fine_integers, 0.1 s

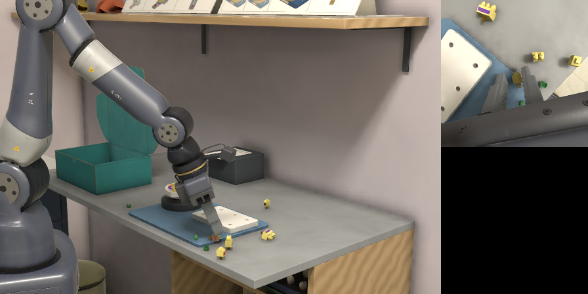R 446 -153 39, 37 -8 -93, -22 -98 0, 24. Camera 72 -1333 480, 30 93 -22, 95 -31 0
44557,-15334,3878,30221,-3386,5921,2353

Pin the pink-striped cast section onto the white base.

44457,-15494,2846,30210,-3383,5879,2353
